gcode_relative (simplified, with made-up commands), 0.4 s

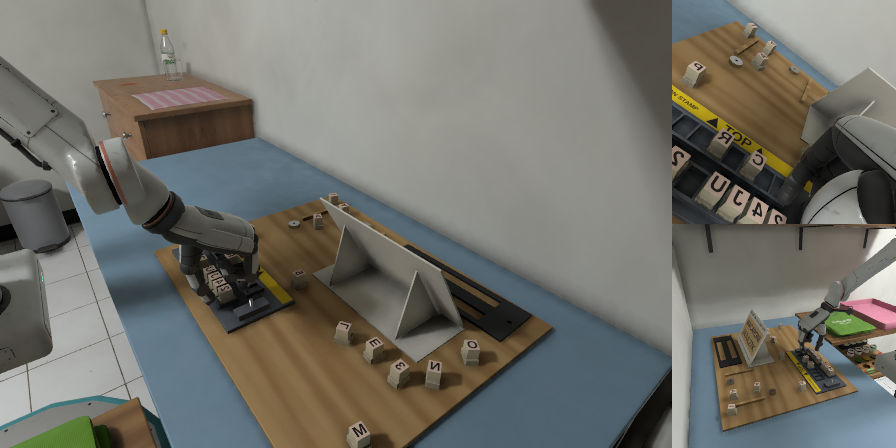R 470 -225 51, 0 0 -100, 100 -1 0, 27, tips 22 33 177, 22 100 178, 9 62 104, -14 57 92, -30 56 84. Base. Camera 295 -806 511, 51 71 -49, 81 -58 0

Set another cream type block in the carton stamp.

G91 G1 X6.1 Y-71.0 Z22.9 A-0.1 B-0.1 C-1.1 S26.3
M100 (ring) 0.0 0.0 1.0
M100 (little) 0.0 -0.1 1.0
